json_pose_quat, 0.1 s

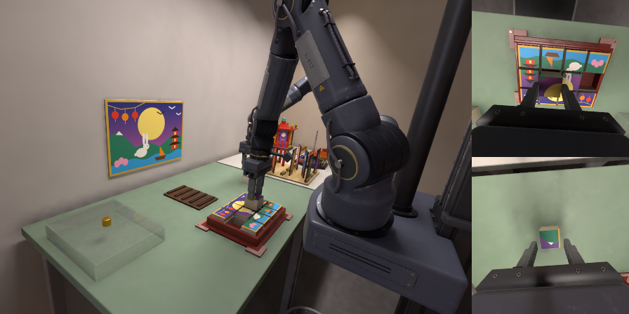R 525 -166 70, 0 0 -100, -100 -9 0, 53. L 348 90 91, 0 1 -100, -6 100 1, 45. Base. Camera 27 704 404, 53 -80 -27, -81 -58 10
{"right": {"position": [0.525, -0.166, 0.070], "rotation": [0.001, 0.737, -0.676, -0.001], "gripper": 0.053}, "left": {"position": [0.348, 0.090, 0.091], "rotation": [0.000, 0.029, -1.000, -0.003], "gripper": 0.045}, "base": [0.000, 0.000, 0.000]}

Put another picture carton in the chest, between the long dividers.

{"right": {"position": [0.525, -0.167, 0.061], "gripper": 0.054}, "left": {"position": [0.348, 0.090, 0.081], "rotation": [0.000, 0.030, -1.000, -0.003], "gripper": 0.043}}
